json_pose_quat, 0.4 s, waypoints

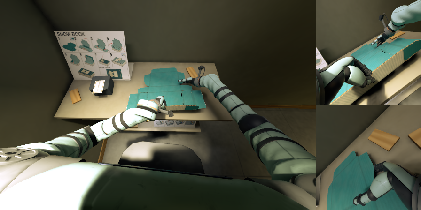R 609 -95 46, 8 96 -26, 64 -25 -73, 69, tips 12 -2 105, 18 81 105, 4 80 105. L 368 0 100, 3 -34 -94, -100 -7 0, 0, tips 13 -34 104, 18 -43 106, 4 -44 105. Base. Head 6 56. Camera 110 6 603, 47 5 -88, 10 -100 -1
{"right": {"position": [0.609, -0.095, 0.046], "rotation": [0.560, -0.754, -0.247, -0.236], "gripper": 0.069, "thumb": [0.012, -0.002, 0.105], "index": [0.018, 0.081, 0.105], "middle": [0.004, 0.080, 0.105]}, "left": {"position": [0.368, 0.000, 0.100], "rotation": [0.117, 0.719, -0.673, 0.127], "gripper": 0.000, "thumb": [0.013, -0.034, 0.104], "index": [0.018, -0.043, 0.106], "middle": [0.004, -0.044, 0.105]}, "base": [0.000, 0.000, 0.000], "head": [0.097, 0.982]}

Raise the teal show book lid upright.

{"right": {"position": [0.609, -0.095, 0.045], "rotation": [0.561, -0.754, -0.246, -0.236], "thumb": [0.013, -0.002, 0.105], "middle": [0.003, 0.082, 0.105]}, "left": {"position": [0.363, 0.000, 0.057], "rotation": [0.079, 0.716, -0.674, 0.165], "thumb": [0.017, -0.063, 0.089], "index": [0.015, -0.023, 0.095], "middle": [0.004, -0.035, 0.100]}}
